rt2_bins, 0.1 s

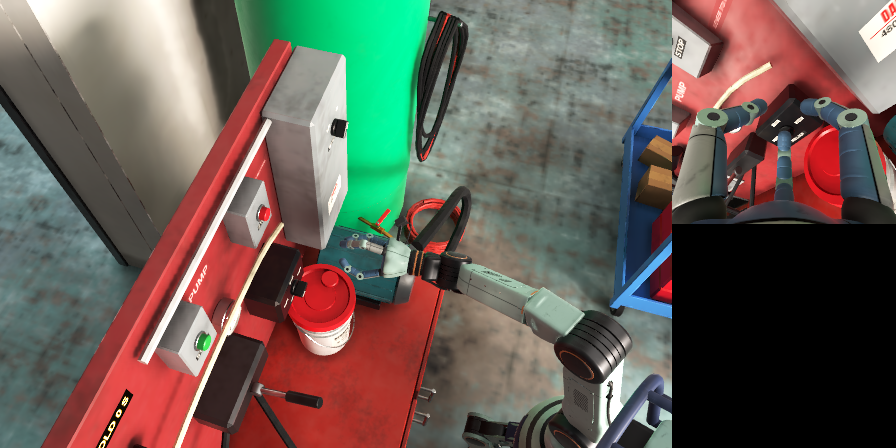R 589 -173 451, 100 6 -3, -2 -19 -98, 44, tips 0 -30 147, 26 15 147, -25 15 146. Camera 379 453 1604, 19 -50 -84, -95 -31 -3

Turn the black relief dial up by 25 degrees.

0 129 141 114 136 130 129 176 128 128 128 128 128 128 128 128 128
